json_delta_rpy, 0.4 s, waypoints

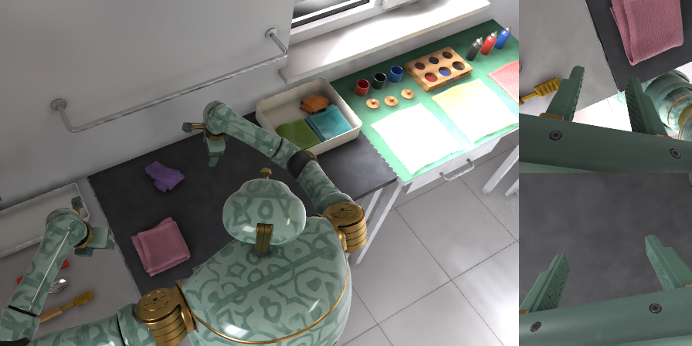R 589 -114 139, 18 8 -98, 96 -25 15, 81. L 391 302 207, 14 -26 -95, -54 -83 15, 45. Base. Camera -289 285 1451, 46 -32 -83, -49 -87 6

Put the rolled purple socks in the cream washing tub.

{"right": {"position": {"x": 27.9, "y": 121.8, "z": -58.1}, "rotation": {"roll": -0.8, "pitch": -3.1, "yaw": 27.5}, "grip": 0.76}, "left": {"position": {"x": -0.1, "y": 0.3, "z": -0.2}, "rotation": {"roll": -0.1, "pitch": 0.0, "yaw": 0.0}}, "base": {"forward": 0.0, "left": -0.1, "turn_left": 0.0}}
